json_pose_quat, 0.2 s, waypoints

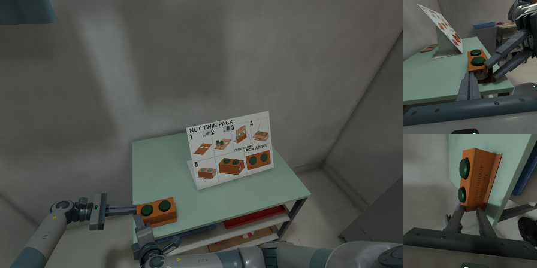R 546 76 49, 87 19 -46, -47 4 -88, 40. L 617 76 36, -8 -94 -34, -100 8 0, 2. Base. Camera 135 -28 796, 71 -27 -65, -35 -94 0
{"right": {"position": [0.546, 0.076, 0.049], "rotation": [0.427, -0.624, 0.582, -0.298], "gripper": 0.040}, "left": {"position": [0.617, 0.076, 0.036], "rotation": [0.422, 0.555, -0.602, 0.390], "gripper": 0.002}, "base": [0.000, 0.000, 0.000]}

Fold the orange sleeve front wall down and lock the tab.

{"right": {"position": [0.550, 0.075, 0.048], "rotation": [0.428, -0.624, 0.580, -0.301]}, "left": {"position": [0.616, 0.076, 0.036], "rotation": [0.421, 0.555, -0.603, 0.388], "gripper": 0.000}}
